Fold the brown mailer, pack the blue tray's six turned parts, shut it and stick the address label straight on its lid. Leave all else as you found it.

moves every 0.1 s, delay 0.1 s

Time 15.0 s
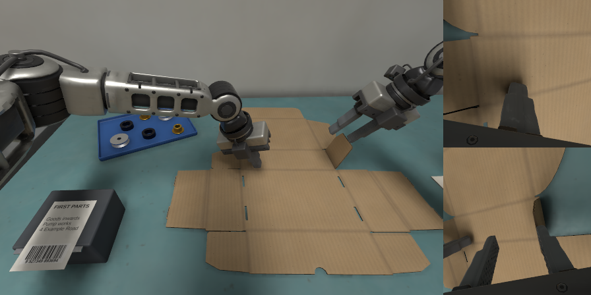C542 R568579346459588524590543499047e613539266 L526600342543590509588461472000e435535319 E512542

R471542501497500497500
R476526502500500497500
R483521500501500495500
R490519501501500496500e494501506
R495515500500500498500
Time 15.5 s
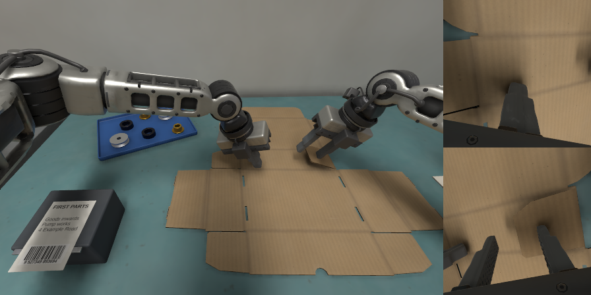C542 R556595346466592522594535497050e608543270 L525600341542590508588461472000e434535318 E512542

R498508500
R499501499499500499500 L501504497
R500478496497499497500 L502492484498501500500
R503453490495499495500 L504480467497502500500
R514451475494499493500 L505482452497501500500
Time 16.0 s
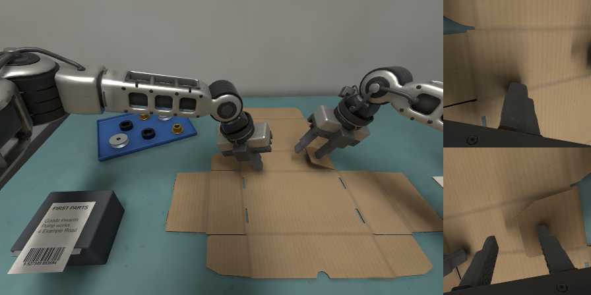C542 R556586343472594518596529497050e608538271 L526596334543590506587461472000e433532317 E512542

R526469460492498492500 L505493442497501500500
R536492452492499492500 L505500437497501500500
R539507448493499493500 L505501437498501500500e509494502
R541514446494499493500 L505505440497502500500
R541516445494499493500 L505509446
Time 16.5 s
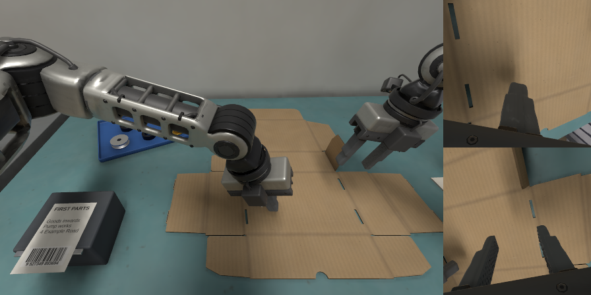C542 R574583318485599506599515496050e621534253 L528596301543590501587459472000e436532318 E512542

R540518445493498493500 L502513467498501501500
R537520446492498493500 L501512489
R527530448 L500512499499500500500
R517538454 L500511501
R508532472 L500508501
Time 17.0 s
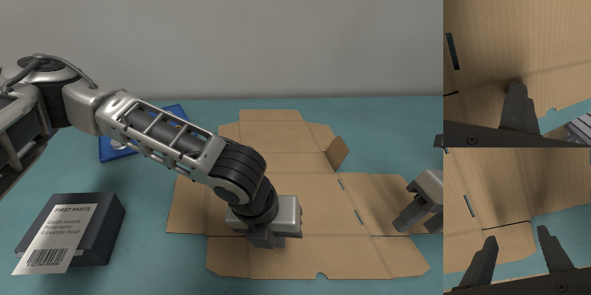C542 R591597289494600497600506497050e629537228 L529602292543590499587459472000e440536318 E512542

R503521492
R501511500
hold
R500502500
hold
R499502500
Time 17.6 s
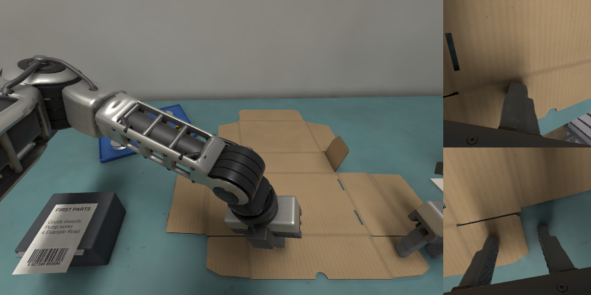C542 R591603287494600497600506497050e629538226 L529602292543590499587459472000e440537318 E512542

R493502500499499500500
R486502499
R485502499
R488501500500499501500
R493499500
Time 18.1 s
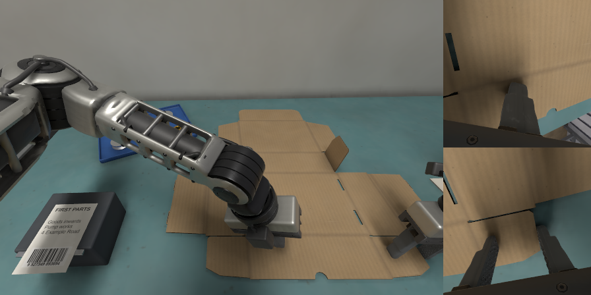C542 R587603287495600497600505498052e628538228 L529602292542591499587459472000e440536318 E512542

R493496500
R493492500
R492488501501499502500
R490485501501499505500
R489483501502500508500
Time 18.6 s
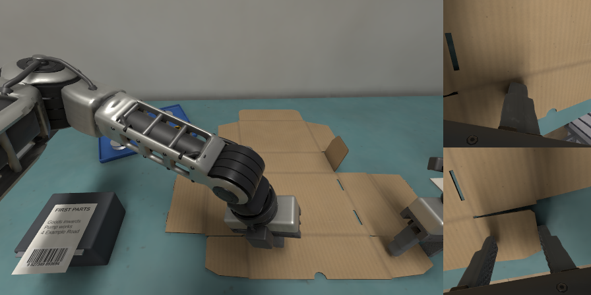C542 R586598287494600497600506499052e628537228 L529602292542591499587459472000e440536318 E512542

R487482501502500513500
R484482501501499518500
R480483501501499521500
R475485501501499521500
R467490500500499518500
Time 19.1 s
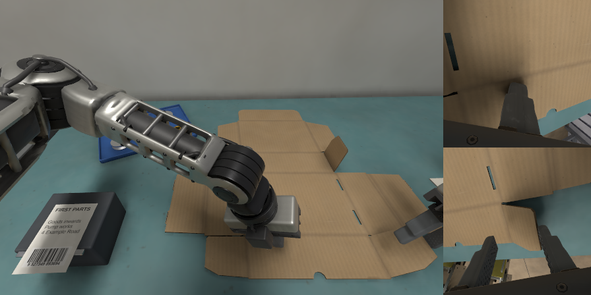C542 R580587287468595500595532498052e629535222 L528602293542591499587460472000e440536319 E512542

R460496500500499514500
R456506500500499510500
R457518500
R463529500499499502500
R470532501499499499500e496507524
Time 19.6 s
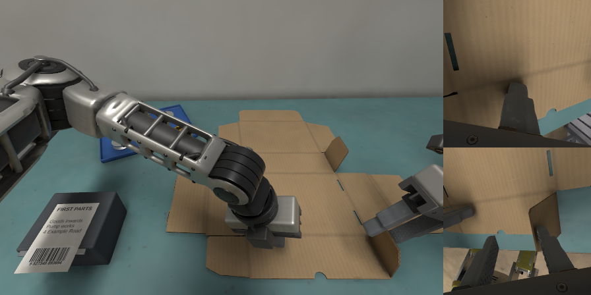C542 R561588287459591499591541498050e628538230 L529602292542591499587459472000e440536318 E512542

R477521500501500497500
R484521501501500496500
R491519501501500496500
R496514501501500497500 L502504502
R498508500500500499500 L507492509500499499500
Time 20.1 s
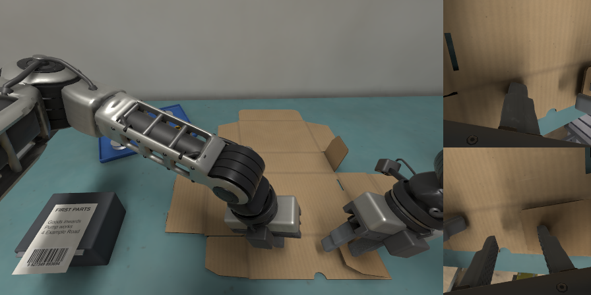C542 R553598287466594501594534499050e626541240 L529602292542591498587459472000e440536318 E512542

R501503499499500499500 L515480519500499498500
R511493498499500495500 L523483531500499497500
R523483495500500489500 L527494537
R530482491499500485500 L527504538500499498500
R534490486498500483500 L525509534501499497500e518508500
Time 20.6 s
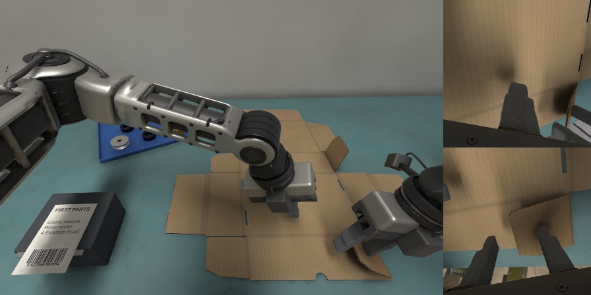C542 R561593285481598499598519499050e626537238 L541597308545589499586456473000e445536319 E512542

R535498482498500484500 L515511521e511505500
R532503481498499487500 L504511507
R519503488498499492500 L500513501
R506501496499500497500 L499515500
L499512500
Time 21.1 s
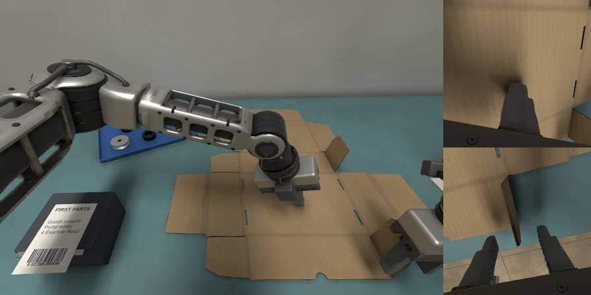C542 R574592277500600496600500499050e628536232 L545602314548588500585454473000e449539319 E512542

L499511500
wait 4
R501501501
hold
R501501501
hold
hold
R500501501500500500460
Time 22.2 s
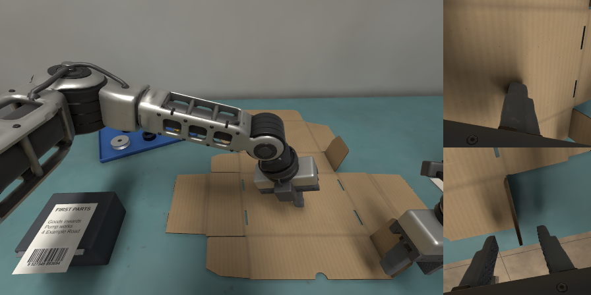C542 R574593278500600496600500499050e628536232 L545602314548588500584454473000e448539319 E512542

R500501501500500500460
R500500501500500500460
hold
hold
hold
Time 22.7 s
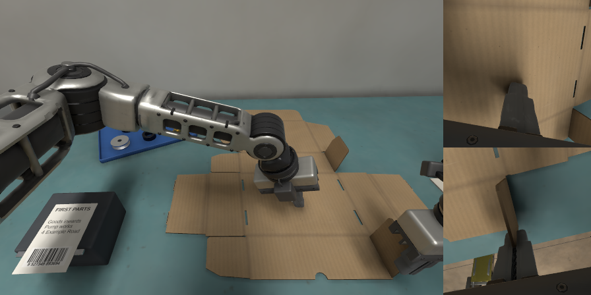C542 R574593278501600496600499499002e628536232 L545602314548588500585454473000e448539319 E512542

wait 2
R500494506500500501504
R500488512
R499482522503500501500
R499480529504500500504
R499483535504500500504
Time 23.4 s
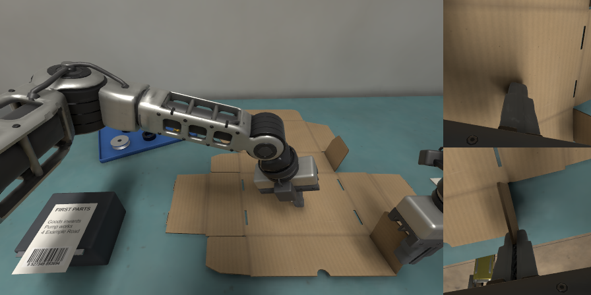C542 R574588283501600495600499499003e626534239 L545602314548588500585454473000e448539319 E512542

R498488538504500501500e494494522
R498496541505501502500e493496520
R498504541506502502504
R499512539507501501500
R499519537508501501500
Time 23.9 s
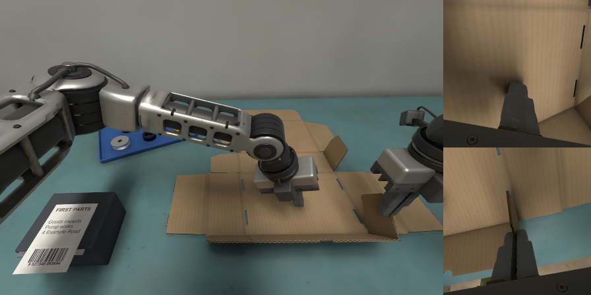C542 R574585302501600500600499500003e622534250 L545602314548588500585454473000e448539319 E512542

R498525532508501501500
R499529526508501500500
R499529517513501500500
R501531511518502500500
R501529504518502500500
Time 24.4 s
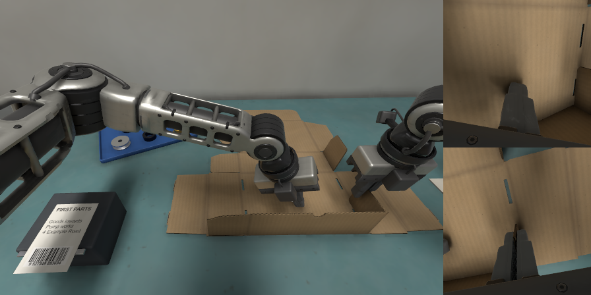C542 R574596315500598519600500500003e622539250 L545602314548588500584454473000e448539319 E512542

R500528500516501500500 L496507499499500503500
R500525498510500500500 L487488499497501507500
R500515496 L475466500495501511500
L468452497494501512500
L462453491493502513500
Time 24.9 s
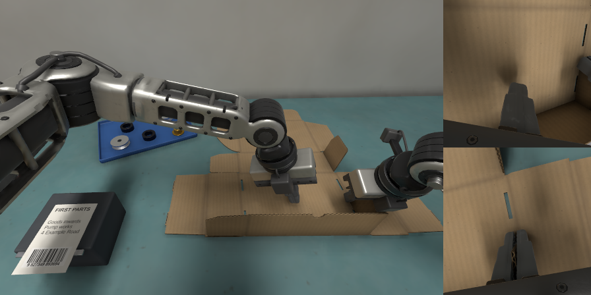C542 R574602317500593537600500500003e624542245 L538592314539592495589461474000e444530319 E512542

R501509496500501500500 L454465484493502514500e477473496
L446478478493502515500e473477494
L443488474493502514500
L442494472493502514500
L442497470493502514500
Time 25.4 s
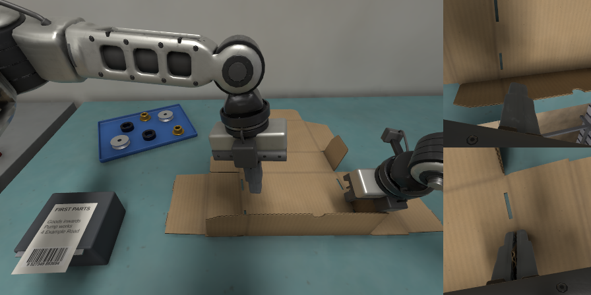C542 R574601317500593537600500499003e624542245 L510578303514597483595482475000e429521315 E512542

L446497472494502513500
L466498483496501508500
L488499494
hold
hold
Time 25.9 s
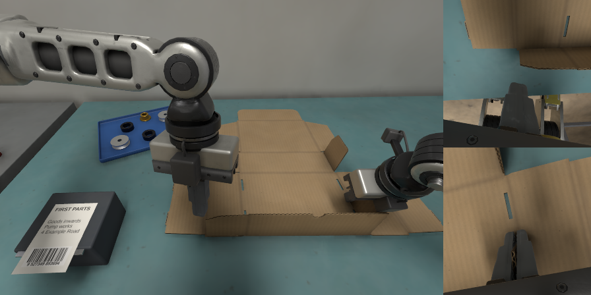C542 R574601317500593537600500499003e624542245 L492577294500597476596493474000e420520313 E512542

R501509497500500500507 L500518494506500501540
L500536490512500500540e507503503
L500543493513500500540e510508505
L500541500512497500500
L499526514510485501500
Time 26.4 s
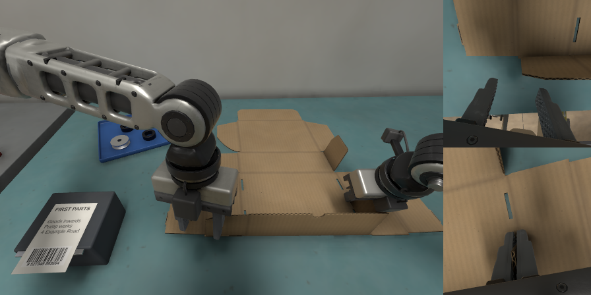C542 R574601317500593538600500499003e624542244 L492592292500600492597498474050e424524315 E512542

L500509527507475501500
L507501533507481500500
L516500533507493500500
L525500527505499500500
L531501518e529498507
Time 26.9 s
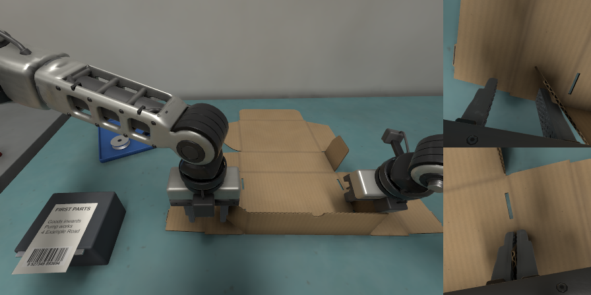C542 R574601317500592538600500499003e624542244 L497596306500600506600500500050e430525316 E512542

L533501507
L533500499
L529500491
L524500486
L518500483
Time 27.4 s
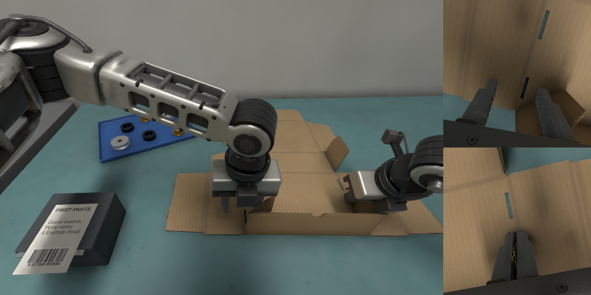C542 R574602317500592538600500499003e624542244 L513597306500600507600500500050e446525318 E512542

L513500484
L507500489
R501509497 L503496495
L501475509502501499500
L498454524504501498500e485472496
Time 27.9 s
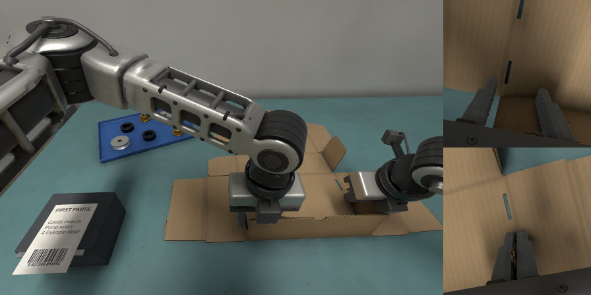C542 R574602316499592539600501500003e624542244 L518595301500600507600500500050e450523318 E512542

L488456537505500498500
L479469546505500498500
L469489551505500499500
L464506551504500499500
L466521548501500499500
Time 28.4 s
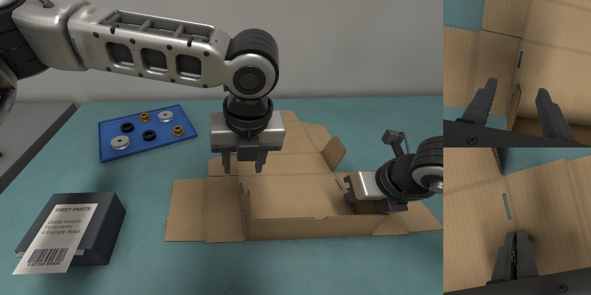C542 R574602316499592539600501500003e624542244 L507579324504599517600496499050e431518316 E512542

L472531546498500499500e476519497
L483543539492500499500e492525501
L492549530488500499500e507530505
L498540516491500499500e509523504
L501524504e506510502
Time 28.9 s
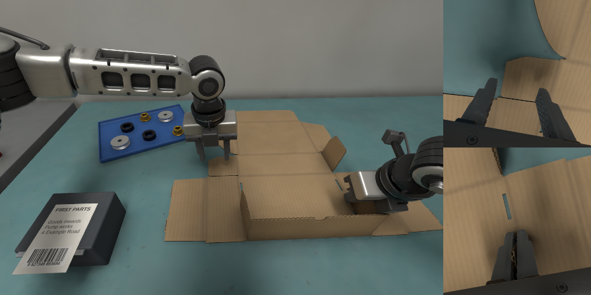C542 R574602316499592539600501500003e624542244 L497599345506600504600494500050e428531316 E512542

L502511500e503504501
hold
hold
hold
R501509498498501499490 L501498500
L501494499
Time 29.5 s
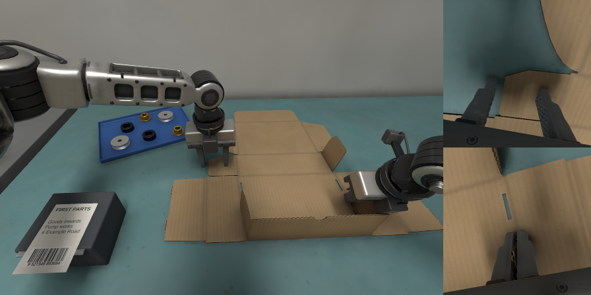C542 R574602316499592539600501500003e624542244 L497602345506600503600494500050e429532317 E512542

L498495495500499500500
L496500491500497500500
L497505493
L499507498
L500506500
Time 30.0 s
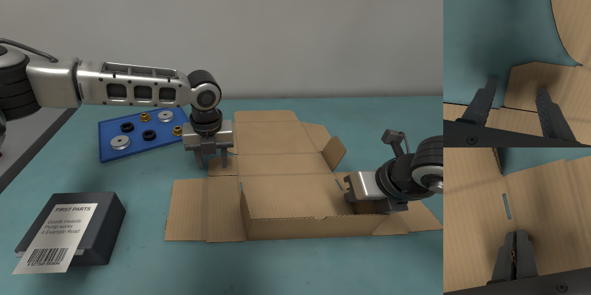C542 R574602316499592538600500500002e624542244 L496602342506600504600494503050e426532316 E512542

L501503500
L505503500
L510502500
L512502500
L510502501
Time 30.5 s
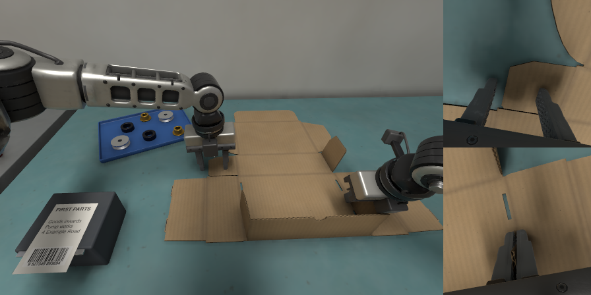C542 R574602316499592538600500500002e624542244 L498603342505600504600495503050e429532317 E512542

L508500501501500499500
L505497501
L505492500503500499500
L506488500505499499500
L507486500506499496500
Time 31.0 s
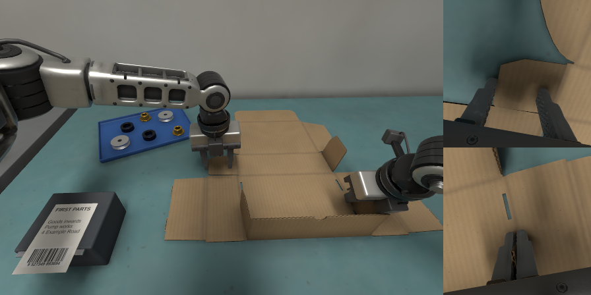C542 R574602316500592538600500500002e624542244 L499600343505600507600495503051e430530317 E512542

L510483499507500493500
L512482499507500488500
L515481499507499483500e479496493
R500509498 L519482499505499480500
L525484499503500480500
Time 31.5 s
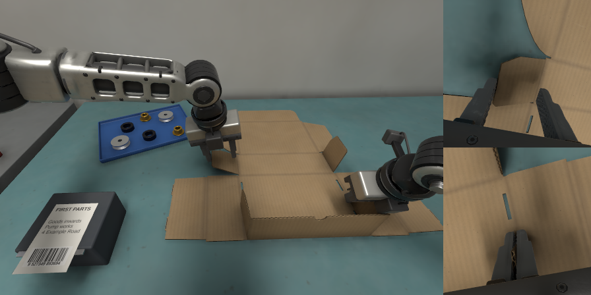C542 R575601316500592539600500500002e625542244 L503590343522595521597477503052e421527314 E512542

L532490499501500483500
L538497499499500487500
L542508499498501492500
L540521499
L534533500497500501500e535512510
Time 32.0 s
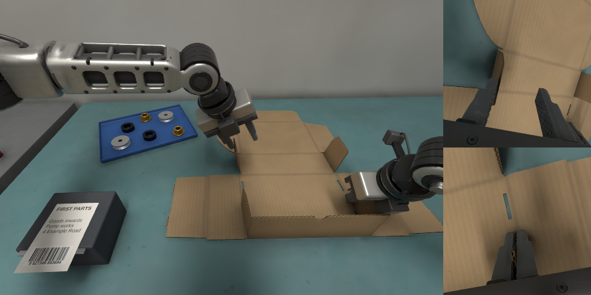C542 R575602317500592539600500500002e624542245 L519581344542588524590456501047e428529317 E512542

L527538501498499504500e535513508
L523521502500500503500e531507505
L516522501500500505500e525506503
L509519501500500504500
L505514501500500502500
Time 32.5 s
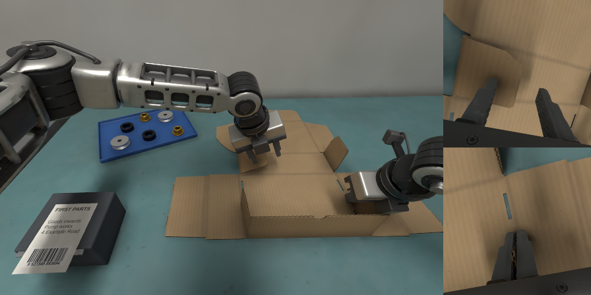C542 R574601316500592538600500499002e624542244 L531596343534591522593465503050e443533319 E512542

L502508501500500501500
L499504501500500501500
L491494501499500506500
L480484503499500511500
L472481505496501514500
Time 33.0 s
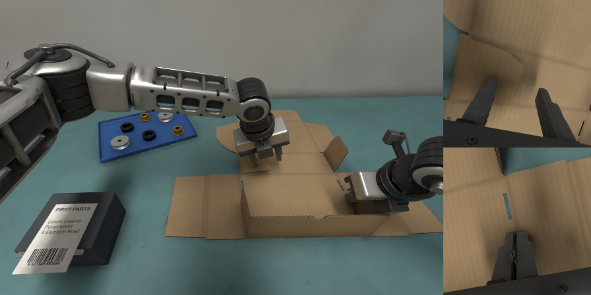C542 R574602316500592538600500499002e624542244 L529596343526594521596472503050e444530319 E512542

L467486507492501516500
L465493509490501516500
L467497510490501514500e501492499
L479500507494501508500
hold
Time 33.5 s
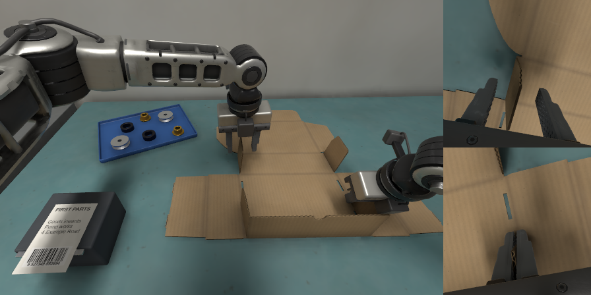C542 R574602316500592538600500499002e624542244 L512590348501600508600499503050e444526318 E512542

hold
hold
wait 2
L501501501
hold
hold
